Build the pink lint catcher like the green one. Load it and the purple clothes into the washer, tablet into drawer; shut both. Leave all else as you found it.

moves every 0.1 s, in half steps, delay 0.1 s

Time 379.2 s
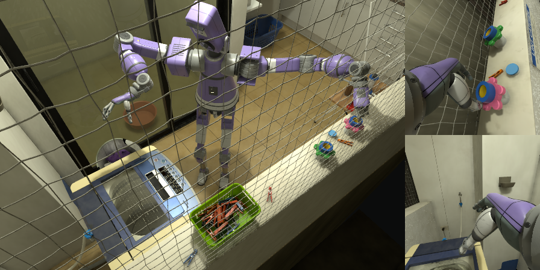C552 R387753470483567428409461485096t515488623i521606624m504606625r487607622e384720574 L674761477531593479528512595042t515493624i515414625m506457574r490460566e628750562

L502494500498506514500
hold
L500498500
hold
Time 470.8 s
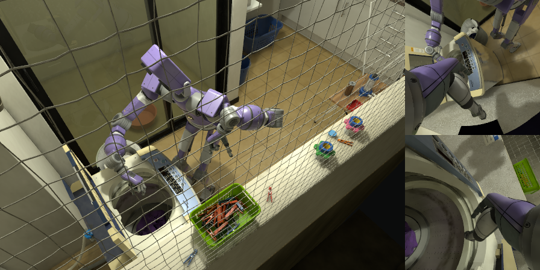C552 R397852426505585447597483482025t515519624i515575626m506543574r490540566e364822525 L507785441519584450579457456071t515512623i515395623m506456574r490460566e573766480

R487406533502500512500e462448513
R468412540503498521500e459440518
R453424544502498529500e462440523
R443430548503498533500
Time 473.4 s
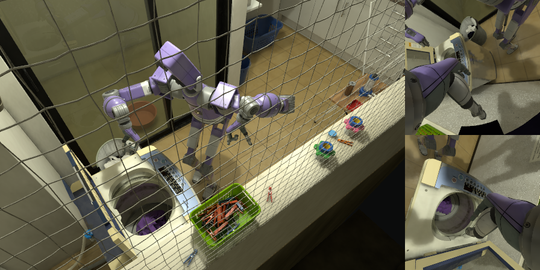C552 R393805461459573445587550501011t515528624i515565626m506543574r490540566e357789541 L535785460525585453584457468071t515512623i515395623m506456574r490460566e592766503

B439514567
B441514565
B448512557
B458510546
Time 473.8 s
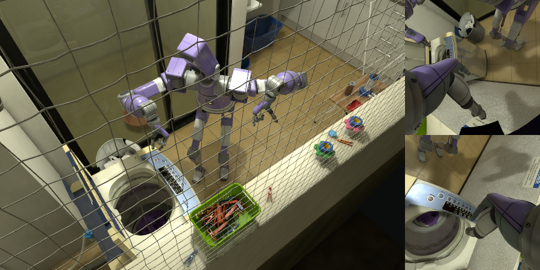C552 R430805467470573438585550517011t515528624i515565626m506543574r490540566e380789538 L570784493533585459589457485071t515512623i515395623m506456574r490460566e617766546

B471507533
B485504518
hold
L497502493
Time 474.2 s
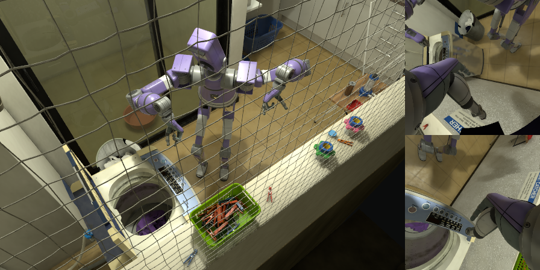C552 R445804472475572436583550524011t515528624i515565626m506543574r490540566e391789538 L582784509537585461590457492071t515512623i515395623m506456574r490460566e626766571

hold
hold
hold
hold
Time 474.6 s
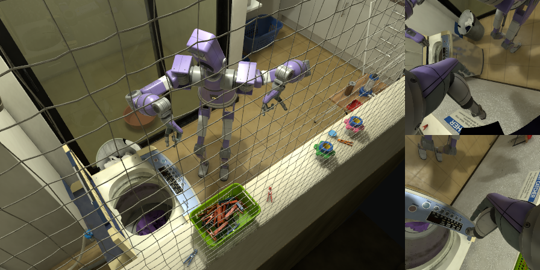C552 R444805471475573436583550524011t515528624i515565626m506543574r490540566e391789538 L582785508537585462590457492071t515512623i515395623m506456574r490460566e626766571

hold
hold
L522488501497494506500t500496501i500504501
L546476500492488511500t500488501i500512502
L572464502488482514500t500484501
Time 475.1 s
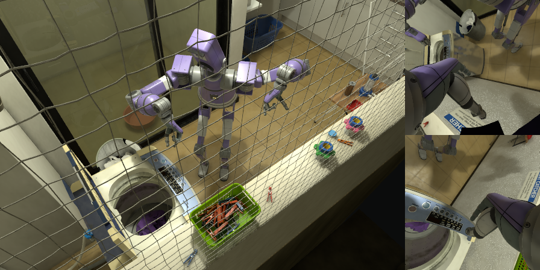C552 R444805471475573436583550524011t515528624i515565626m506543574r490540566e391789538 L585783508536585461591459495068t515510623i515397624m506456574r490460566e626766572

L584458504487480518500t500490501i500509501
L592454503485478520500t500494500i500507500
L593454501485476518500t500492501i500509501m500500499
L596456495485474518500t501471498i502527499m500500497r500500498
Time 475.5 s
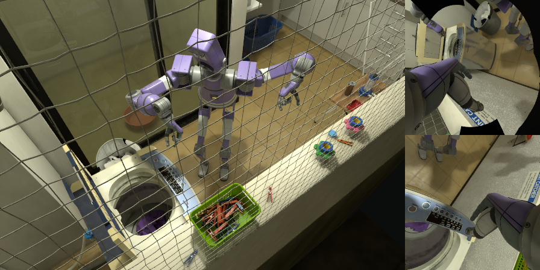C552 R444805471475573436583550524011t515528624i515565626m506543574r490540566e391789538 L602774509530585458595473512048t515496624i515410625m506456574r490460566e624768585

L596458491486474516500t499500500i501500500m500501500r500501500
L597462483486472514500t500507499i500493499m500500501r500500501
L594466475488470512500t500515500i499486500r500500501
L594470465489468509500
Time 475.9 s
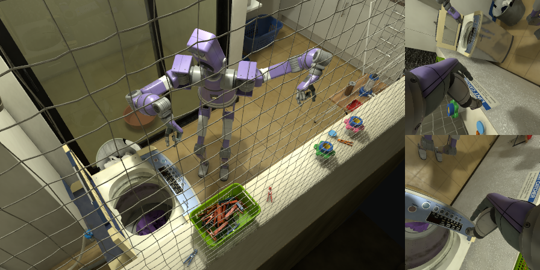C552 R444805471475573436583550524011t515528624i515565626m506543574r490540566e391789538 L623766507528584454593487533041t515491624i515414625m506457574r490460566e624769587

L591476458489466505500
L588480450490466503500
L584484445490466501500
L585488439492464501500
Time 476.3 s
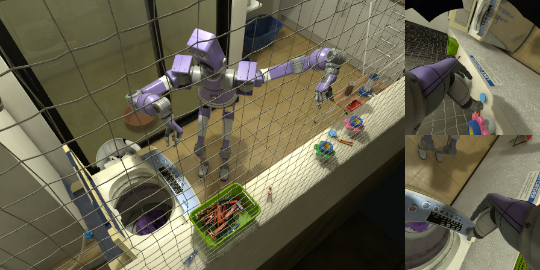C552 R444805471475573436583550524011t515528624i515565626m506543574r490540566e391789538 L642761499535583456583495555046t515495624i515411626m506456574r490460566e625766581

L584490435492464499500e501478452
L578492434492466499500e499476447
L575492438492468497500e495476449
L560494450494474497500
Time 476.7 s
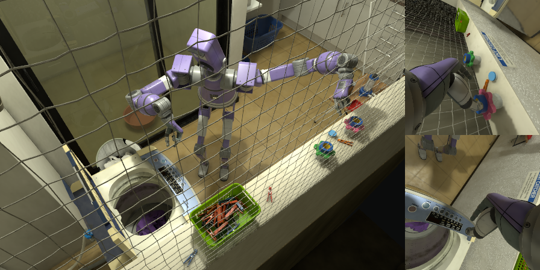C552 R444805471475573436583550524011t515528624i515565626m506543574r490540566e391789538 L660759486544581461567499574046t515495624i515411626m506456574r490460566e625762570

L544494462496480497500
L523496477496488499500
L507498491
hold
